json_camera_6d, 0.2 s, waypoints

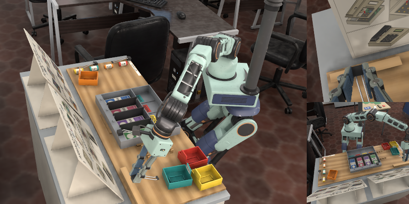R -57 249 1323, -44 81 40, -41 -57 71, 21. Base. Camera 1103, 7 -80 -60
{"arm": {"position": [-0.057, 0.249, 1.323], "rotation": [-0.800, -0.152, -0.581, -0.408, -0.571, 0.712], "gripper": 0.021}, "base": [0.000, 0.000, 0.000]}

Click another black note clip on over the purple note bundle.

{"arm": {"position": [-0.095, 0.144, 1.407], "rotation": [-0.802, -0.149, -0.578, -0.407, -0.572, 0.712], "gripper": 0.012}, "base": [-0.001, 0.000, 0.000]}
